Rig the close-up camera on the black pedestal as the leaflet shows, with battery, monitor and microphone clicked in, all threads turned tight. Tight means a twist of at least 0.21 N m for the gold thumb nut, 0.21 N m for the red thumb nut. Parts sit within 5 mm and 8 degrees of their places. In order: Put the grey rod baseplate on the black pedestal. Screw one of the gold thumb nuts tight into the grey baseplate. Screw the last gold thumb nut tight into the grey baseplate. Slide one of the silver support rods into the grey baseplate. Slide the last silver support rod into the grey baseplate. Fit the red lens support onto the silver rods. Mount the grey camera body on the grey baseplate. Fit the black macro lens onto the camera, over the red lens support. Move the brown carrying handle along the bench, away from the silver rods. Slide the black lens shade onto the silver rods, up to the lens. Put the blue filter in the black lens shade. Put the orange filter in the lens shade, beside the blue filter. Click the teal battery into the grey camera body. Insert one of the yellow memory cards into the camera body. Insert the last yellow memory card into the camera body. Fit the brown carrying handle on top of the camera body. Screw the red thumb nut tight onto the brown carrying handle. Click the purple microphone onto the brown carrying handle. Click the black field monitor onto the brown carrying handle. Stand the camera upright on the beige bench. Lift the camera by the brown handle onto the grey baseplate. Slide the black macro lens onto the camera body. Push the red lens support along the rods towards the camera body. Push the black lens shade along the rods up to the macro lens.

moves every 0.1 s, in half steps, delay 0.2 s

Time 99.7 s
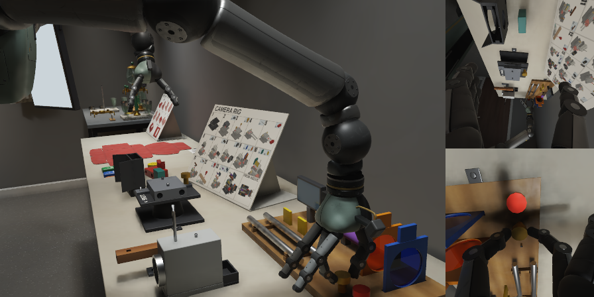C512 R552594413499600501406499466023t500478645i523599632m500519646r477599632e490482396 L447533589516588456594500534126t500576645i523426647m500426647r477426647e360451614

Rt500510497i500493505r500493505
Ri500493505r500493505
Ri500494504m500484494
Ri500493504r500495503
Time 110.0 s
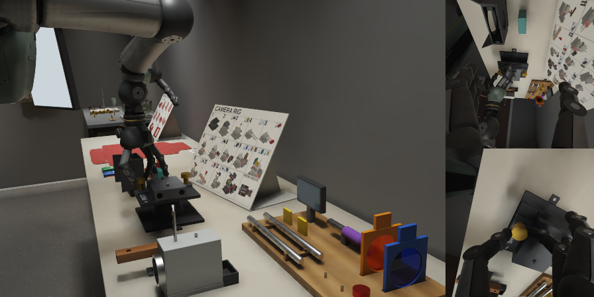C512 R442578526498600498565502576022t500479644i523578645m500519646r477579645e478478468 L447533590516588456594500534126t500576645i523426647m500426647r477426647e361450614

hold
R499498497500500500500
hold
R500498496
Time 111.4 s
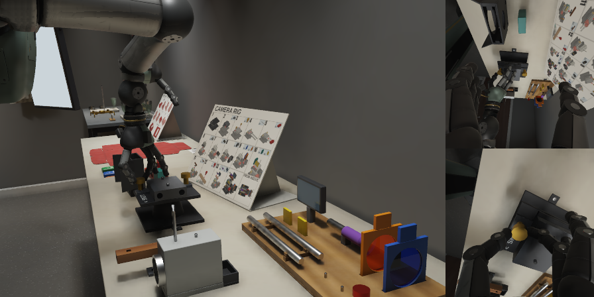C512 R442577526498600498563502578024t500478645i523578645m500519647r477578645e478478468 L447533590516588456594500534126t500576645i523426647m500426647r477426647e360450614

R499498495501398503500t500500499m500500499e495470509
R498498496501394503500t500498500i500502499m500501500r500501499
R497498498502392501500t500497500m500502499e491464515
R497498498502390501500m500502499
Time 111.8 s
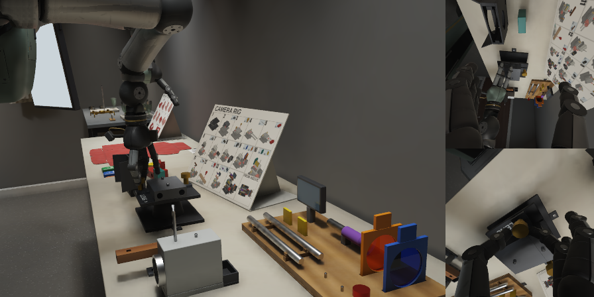C512 R443578525499600498497502600028t500477644i523578645m500522647r477579645e477472470 L447533590516588456594500534126t500576645i523426647m500426647r477426647e361450614

R497498498501392503500e485464517
R499500497501394503500
R501498498502392501500t500499500i500506497r500505498e494486506
R499496497502390501500i500511494r500511494e494492506
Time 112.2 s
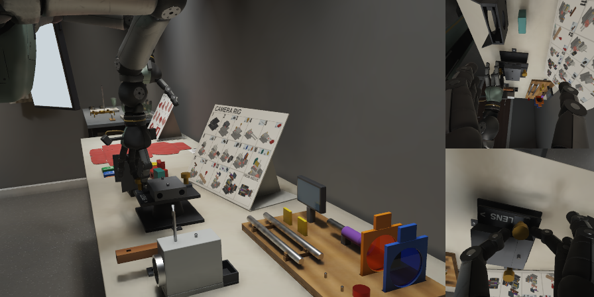C512 R443578525499600498425500566032t500475645i523579644m500524646r477580644e474464473 L447533590516588456594500534126t500576645i523426647m500426647r477426647e360451614

R498498496501392503500i500512493r500512493e499500502
R499498497501394503500i500511493m500501501r500513492e500508500
R499500497502392501500i500510494r500511493e499500502
R498498499502394501500t500499500i500508495r500509493e499502502
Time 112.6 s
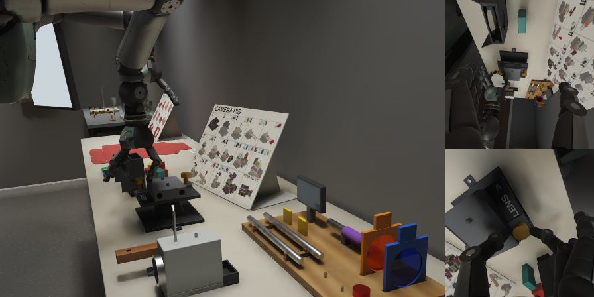C512 R443578525498600498401498490033t500474645i523591637m500524646r477593637e474464473 L447533590516588456594500534126t500576645i523426647m500426647r477426647e360451614

R498498496500394500500i500507494
R498500496499392502500i500504496r500504496e498502503
R499498497501392503500i500503497e499502502
R499500497502394501500i500502498e499502502
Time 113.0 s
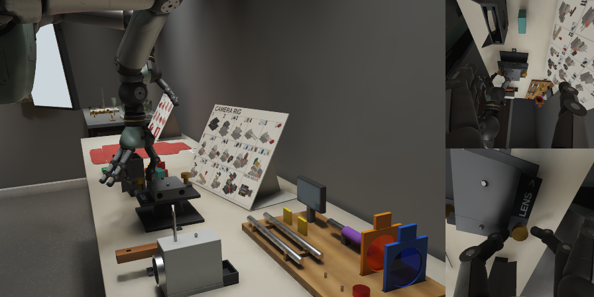C512 R443578525499600498439497421034t500474645i523599633m500525647r477599632e474463473 L447533590516588456594500534126t500576645i523426647m500426647r477426647e360451614

R499498497502392501500e499502502
R499498497501392503500e499500502
R499498497501392503500i500502498e500506500
R498498496502400501500i500505495
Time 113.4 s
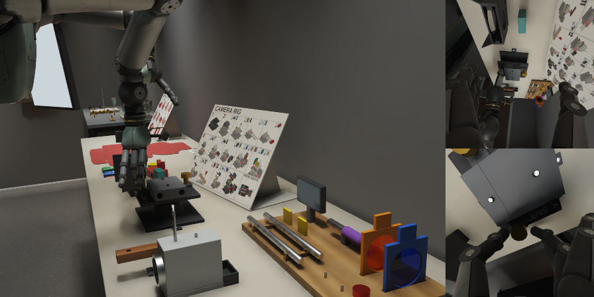C512 R443578525498600498515498401034t500473645i523597634m500525647r477599632e474463473 L447533590516588456594500534126t500576645i523426647m500426647r477426647e360450614

R498498496502438501500
R499498497500476500500
hold
hold
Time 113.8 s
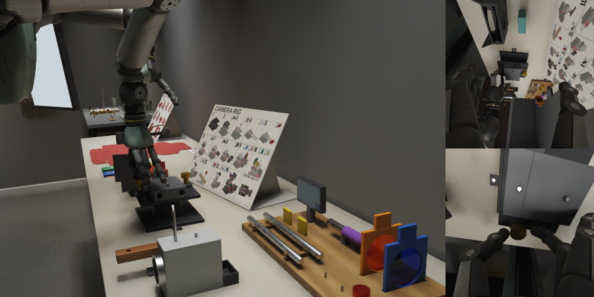C512 R443578525499600498560499420034t500473645i523598633m500525647r477599632e473461474 L447533590516588456594500534126t500576645i523426647m500426647r477426647e360451614

R498498499t500501500m500498500
R496498500500502500500t500504500m500495500
Rm500495500
R497498498500502500500t500504500m500495500
Rt500504500m500496500
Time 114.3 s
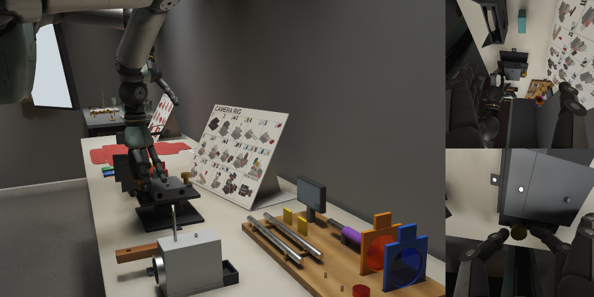C512 R443578525499600497559499419028t500476645i523598633m500522647r477599632e473461474 L447533590516588456594500534126t500576645i523426647m500426647r477426647e360451614

R499500497503510499500t500500501m500499499
R499500497501546498500t500504499i500504497m500492497r500503498
R499498497498586499500t500508497i500501499m500485494r500499500
R499498497499604497500t500511496i500497503m500482494r500496503
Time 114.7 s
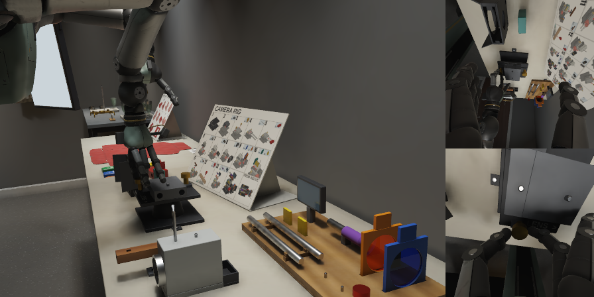C512 R443578525499600498546499411026t500477645i523598633m500520646r477599632e474463473 L447533590516588456594500534126t500576645i523426647m500426647r477426647e360451614

R499498497499608497500i500493505r500494505
R498498499501608498500t500511496i500494505m500483494r500494505
R498498499501606498500i500493505r500493505
R499498497499608497500i500493504r500494504
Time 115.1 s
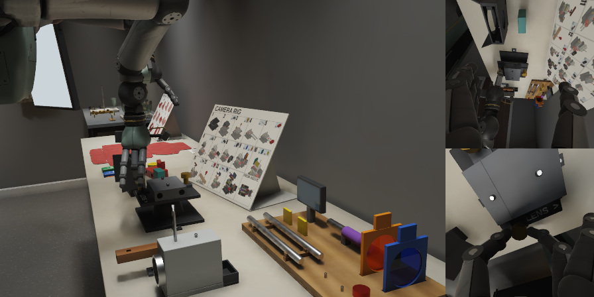C512 R443578525499600498478497402023t500478644i523595636m500519646r477596635e477471470 L447533590516588456594500534126t500576645i523426647m500426647r477426647e360451614

R499498497499608497500i500495503r500495504
R498498499499606497500i500495503r500494503e499508497
R499498497499608497500i500493504r500495503e498500503
R501498498499606497500e498494503
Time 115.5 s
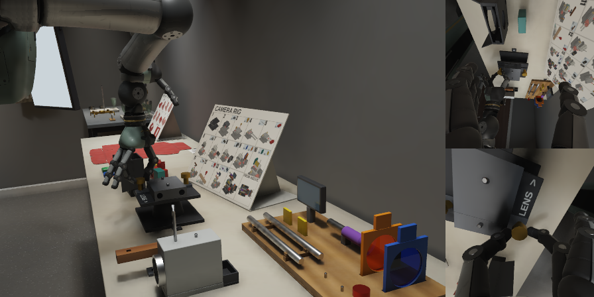C512 R443578525499600498414498449023t500479644i523588640m500519646r477589640e477477469 L447533590516588456594500534126t500576645i523426647m500426647r477426647e360450614

R501496498499606497500i500496502r500496502e499504502
R501498498499608497500i500497501e497494505
R499498497501610498500
R499498497501606498500i500498501r500497501e500498500
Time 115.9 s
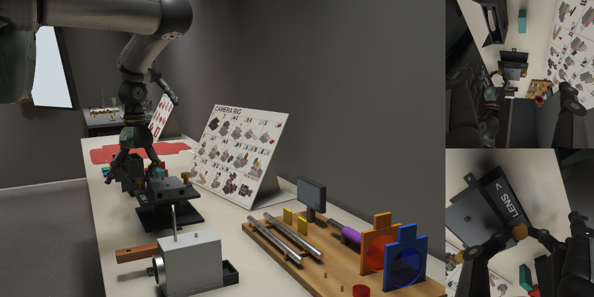C512 R443578525499600498404500528023t500479644i523581644m500519646r477583643e477477469 L447533590516588456594500534126t500576645i523426647m500426647r477426647e360451614

R501498498499606497500i500498501e497498505
R501498498499608497500i500498501r500497501e496492507
R500498496499608497500e499500502
R500498496498606499500e498496503
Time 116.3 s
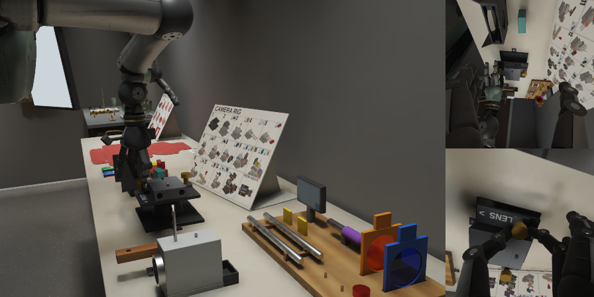C512 R442578525499600498454501589022t500479644i523579645m500519646r477580644e477477469 L447533590516588456594500534126t500576645i523426647m500426647r477426647e360451614

R500498496498606499500e498502503
R500498496499608497500
R500498496499602497500
R500498496500562500500
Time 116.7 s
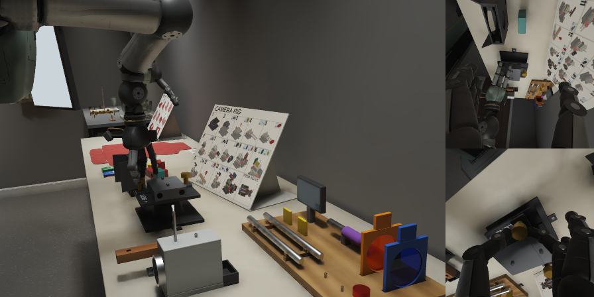C512 R443578525499600498533502594023t500479644i523578645m500519646r477578645e478478468 L447533590516588456594500534126t500576645i523426647m500426647r477426647e360451614

R500498496500520500500
hold
hold
Rt500505498m500491497
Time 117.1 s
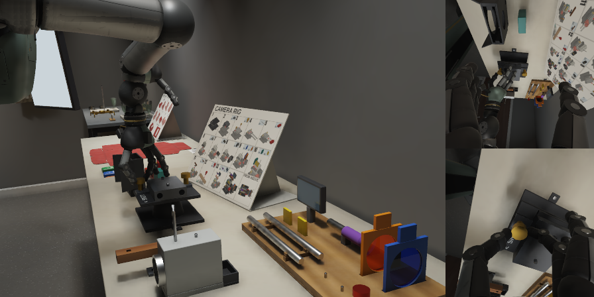C512 R443578525498600498566502575023t500479644i523578645m500519646r477578645e478481467 L447533590516588456594500534126t500576645i523426647m500426647r477426647e360451614

R500498496500490500500t500499500m500499500
R500498496500452500500m500501500e496478511
R499498495500412500500
R498498496501396503500t500499500m500501500
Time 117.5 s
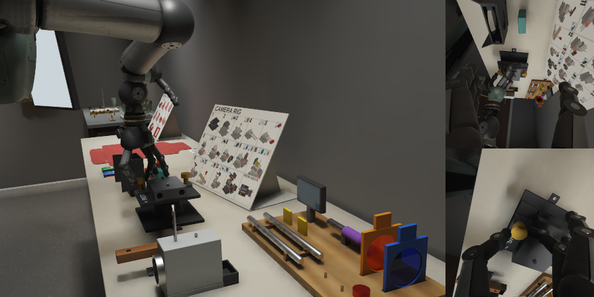C512 R443578525499600498554502584025t500477645i523578645m500520646r477578645e478479468 L447533590516588456594500534126t500576645i523426647m500426647r477426647e360451614

R497498498501392503500m500501500
R497498498501390503500t500497500m500502500e491466515 Le504498500
R497498498501392503500t500498500m500503500
R499498497502394501500
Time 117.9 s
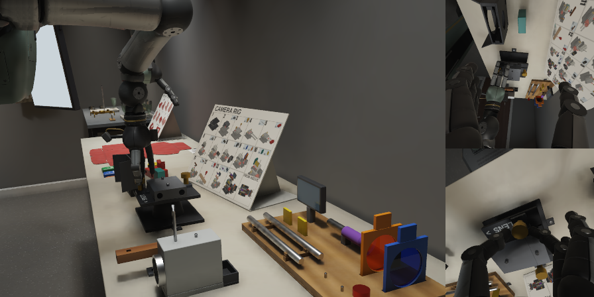C512 R443578525499600498467502594029t500476645i523578645m500522647r477578645e477472470 L447533590516588456594500534126t500576645i523426647m500426647r477426647e360451614

R499498497502392501500t500499500i500510495r500510495e489462514
R499498497502392501500i500515491r500516491
R499498497501392503500t500499500i500516491m500501500r500516490e488480512
R498500499501392503500i500513491r500513491e494492506
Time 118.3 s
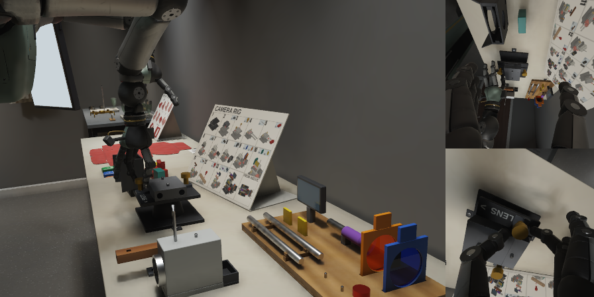C512 R443578525499600498413500550032t500475645i523585642m500524647r477586641e474464473 L447533590516588456594500534126t500576645i523426647m500426647r477426647e361450614

R498498499502394501500i500511492r500510492e499502502
R499498497502394501500i500505496r500507494
R499498495501392503500i500507494r500505496e495500504
R498498496500392500500i500504496e499504502
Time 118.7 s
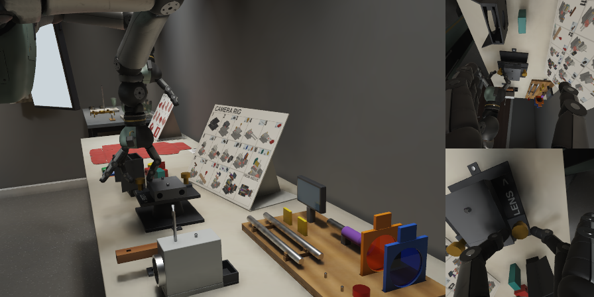C512 R443578525499600498404498471034t500474645i523598633m500525647r477600631e474463474 L447533590516588456594500534126t500576645i523426647m500426647r477426647e360450614

R499498497502394501500e499502502
R499498497501394503500e499502502
R499500497501392503500e499502502
R499500497502392501500e500508500
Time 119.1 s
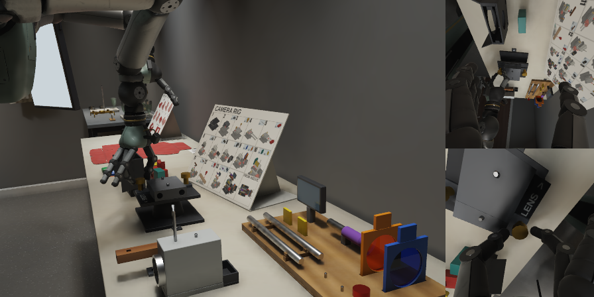C512 R443578525498600498456497410034t500474645i523602630m500525647r477603629e474463473 L447533590516588456594500534126t500576645i523426647m500426647r477426647e360450614

R499498497502394501500e499502502
R498498496502394501500e499500502
R498498499502400501500e499500502
R498500496500436500500
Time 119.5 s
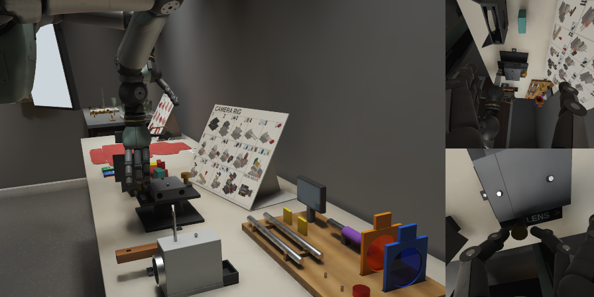C512 R443577525499600498535499406034t500474645i523602629m500525647r477603629e474463473 L447533590516588456594500534126t500576645i523426647m500426647r477426647e360450614

R499498497500478500500
hold
R499498497
Rt500501500m500498500
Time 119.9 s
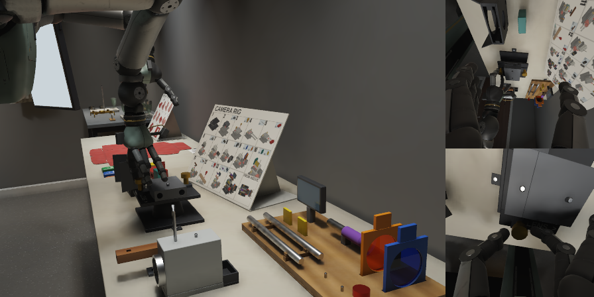C512 R443578525499600498560499420034t500474645i523602629m500525647r477603629e474463474 L447533590516588456594500534126t500576645i523426647m500426647r477426647e360451614

Rt500504500m500495500
Rm500495500
R499498497500502500500t500504500m500495500
Rt500504500m500496500
R499498497500502500500t500502500m500496499r500499501
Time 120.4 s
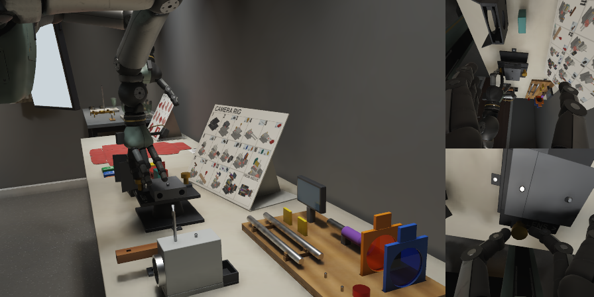C512 R443578525499600498560499420026t500477645i523602629m500521647r477603629e474463474 L447533590516588456594500534126t500576645i523426647m500426647r477426647e360451614

R499498497500510500500t500506498i500497503m500489496r500496504
R499500497501546498500t500510496i500494505m500483493r500494505
R498500496501586498500t500511496i500494505m500483493r500494505
R499498497499604497500t500512496i500494505m500482493r500494505
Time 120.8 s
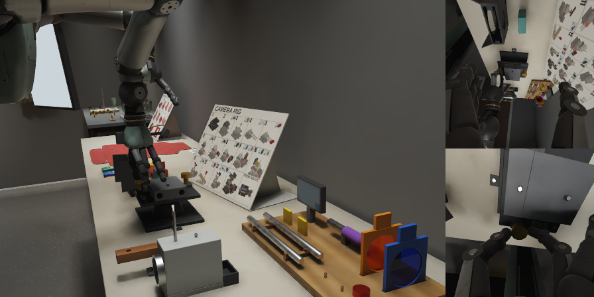C512 R443578525499600498547499412023t500478645i523600631m500519646r477600632e474464473 L447533590516588456594500534126t500576645i523426647m500426647r477426647e360451614

R499498497498608499500i500494505r500494505
R499498497499608497500i500493505r500493505
R499498497499608497500i500493505
R499498497499606497500i500493504
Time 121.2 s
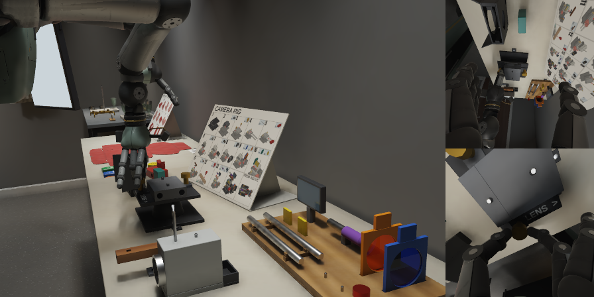C512 R443578525499600498468498405022t500479644i523593637m500519646r477593637e477473470 L447533590516588456594500534126t500576645i523426647m500426647r477426647e360451614

R499498497499608497500i500493504r500496503e500516496
R499498497499608497500r500495503e498504503
R499498497501606498500i500494503r500496502e499496506
R499496497501608498500r500499500e501502498
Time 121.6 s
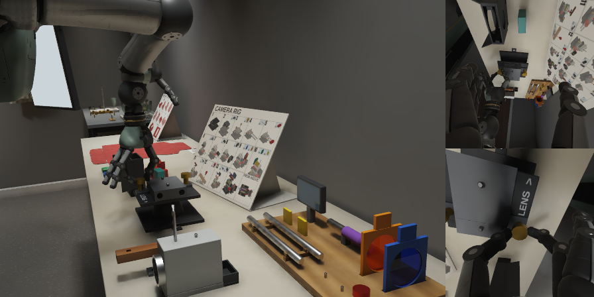C512 R443578525499600498410498457022t500479644i523585642m500519646r477588641e477477469 L447533590516588456594500534126t500576645i523426647m500426647r477426647e361450614

R501498498499608497500i500496502r500499501e497496505
R501498498498606499500i500496502r500496502e497498505 Le504496500
R499496497499606497500r500497502e498498503
R501498498499606497500r500501499e498498503
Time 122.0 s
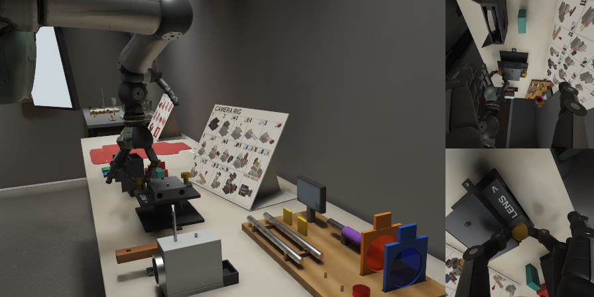C512 R443578525498600498411500546023t500479644i523579645m500519646r477583643e477477469 L447532590516588456594500534126t500576645i523426647m500426647r477426647e360451614

R501498498499608497500r500500499e498500503
R501498498499608497500e499500497
R500496496499606497500r500498501e499504502
R500498496499606497500r500495502e499500502
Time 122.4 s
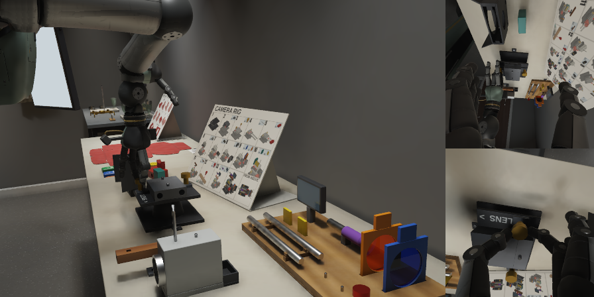C512 R443578525498600498463502593022t500479644i523578645m500519646r477583643e477477469 L447533590516588455594500534126t500576645i523426647m500426647r477426647e361450614

R500498496499608497500
R500498496499608497500e500520496
R500498496499598497500e498500503
R500498496498562499500
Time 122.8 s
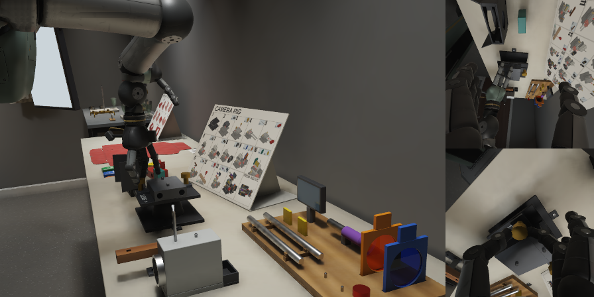C512 R443578525499600498542502591023t500479644i523578645m500519646r477578645e478479468 L447533590516588456594500534126t500576645i523426647m500426647r477426647e361450614

R500498496500522500500
hold
hold
Rt500508497m500486495
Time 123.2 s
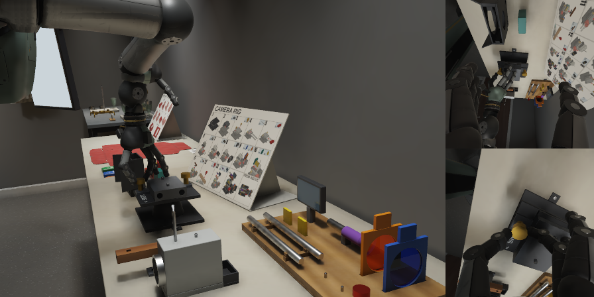C512 R443578525499600498566502576022t500479644i523578645m500519646r477578645e478479468 L447533590516588456594500534126t500576645i523426647m500426647r477426647e360451614

R500498496500490500500t500503499m500495499e498490503
R500498496500452500500t500499500m500501500e496478511
R500498496500412500500 Le505496499
R499496497501396503500m500501500
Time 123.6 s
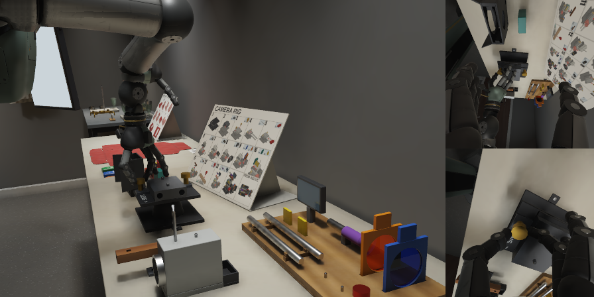C512 R443578525499600498553502585025t500478645i523578645m500520647r477578645e477477469 L447533590516588456594500534126t500576645i523426647m500426647r477426647e360451614

R497498498501392503500t500499500
R498500496502390501500t500497500m500503500
R498498496502390501500t500496500m500503500e489462514
R499498497499392502500t500497500
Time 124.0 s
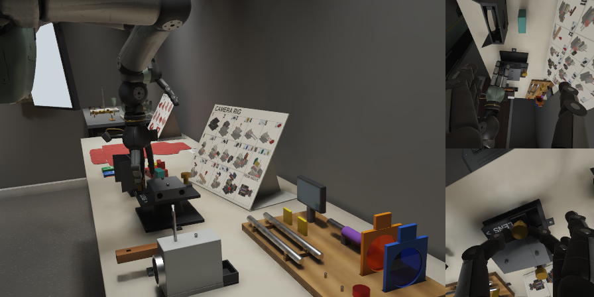C512 R443578525499600498477501597028t500477645i523578645m500522647r477578645e476470471 L447533590516588456594500534126t500576645i523426647m500426647r477426647e361450613

R499498497499394502500t500499500i500506497m500502500r500506497
R499498497501392503500i500514492r500513493e494486506
R499498497501392503500i500519489r500514492e495496504
R499498497502392501500t500499500i500516490r500513492e499502502
